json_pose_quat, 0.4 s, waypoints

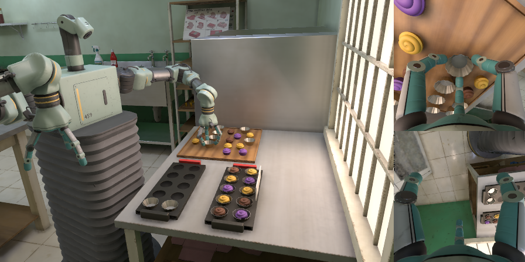R 331 -320 279, 0 0 -100, 37 93 0, 142, tips 0 -82 147, 71 41 147, -71 41 147. L 353 442 39, 0 0 -100, -32 -95 0, 54, tips 0 35 146, 30 -17 146, -31 -18 146. Base. Camera 1075 -744 623, -52 78 -35, 84 54 -5
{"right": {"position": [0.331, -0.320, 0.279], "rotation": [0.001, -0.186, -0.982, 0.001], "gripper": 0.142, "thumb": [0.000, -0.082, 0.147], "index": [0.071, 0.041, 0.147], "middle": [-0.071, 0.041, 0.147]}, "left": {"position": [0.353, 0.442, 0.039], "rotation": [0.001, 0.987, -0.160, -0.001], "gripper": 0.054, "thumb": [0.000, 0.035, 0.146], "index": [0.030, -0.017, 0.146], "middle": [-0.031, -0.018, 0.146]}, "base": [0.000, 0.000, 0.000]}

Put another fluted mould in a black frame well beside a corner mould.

{"left": {"position": [0.362, 0.411, 0.083], "rotation": [0.001, 0.987, -0.160, 0.000], "gripper": 0.039, "thumb": [0.000, 0.032, 0.146], "index": [0.025, -0.015, 0.145], "middle": [-0.025, -0.015, 0.145]}}
